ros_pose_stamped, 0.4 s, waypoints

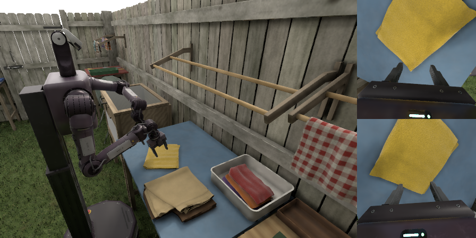R 457 -164 105, 29 4 -96, 94 16 29, 70. L 429 5 105, 28 3 -96, -94 -16 -29, 70. Base. Camera 105 -1081 811, 41 80 -44, 89 -47 -1
right_pose: {position: {x: 0.4569, y: -0.1643, z: 0.1052}, orientation: {x: 0.638, y: 0.756, z: 0.108, w: 0.098}}
right_gripper: {position: 0.0695}
left_pose: {position: {x: 0.4286, y: 0.0053, z: 0.1053}, orientation: {x: -0.755, y: 0.639, z: -0.098, w: 0.106}}
left_gripper: {position: 0.0695}
base: {forward: 0.0000, left: 0.0000, turn_left: 0.000}

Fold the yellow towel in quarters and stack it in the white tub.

right_pose: {position: {x: 0.4895, y: -0.1617, z: 0.1046}, orientation: {x: 0.544, y: 0.833, z: 0.081, w: 0.058}}
right_gripper: {position: 0.0725}
left_pose: {position: {x: 0.4281, y: -0.0127, z: 0.1047}, orientation: {x: -0.834, y: 0.542, z: -0.059, w: 0.083}}
left_gripper: {position: 0.0725}
base: {forward: 0.0000, left: 0.0001, turn_left: 0.000}
